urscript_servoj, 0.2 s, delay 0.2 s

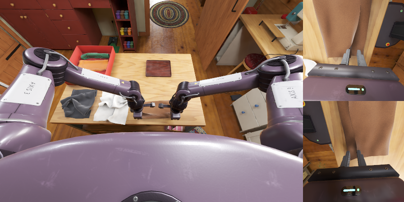R joints 80 33 -124 106 -52 -22 69, 357 -140 24, 7 0 -100, 100 0 7, 22. L joints 81 20 -125 101 -52 -18 78, 362 78 25, 7 -1 -100, -100 -1 -7, 22. Torso joints 824. Base. Head 0 63. Camera 97 -1 718, 46 0 -89, 0 -100 0
servoj([1.3914, 0.5751, -2.1675, 1.8415, -0.9059, -0.3801, 1.1993]) # right
rq_move(205) # right
servoj([1.4144, 0.3574, -2.1819, 1.7573, -0.9155, -0.3210, 1.3608]) # left
rq_move(205) # left
set_torso([0.824])
set_base([0.000, 0.000, 0.0000])
set_head([-0.0006, 1.0995])

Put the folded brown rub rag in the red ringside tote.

servoj([1.4544, 0.5664, -2.1433, 1.9199, -0.9769, -0.3621, 1.2877]) # right
rq_move(112) # right
servoj([1.4601, 0.3531, -2.1340, 1.8341, -0.9938, -0.3129, 1.4402]) # left
rq_move(114) # left
set_head([0.0004, 1.0993])
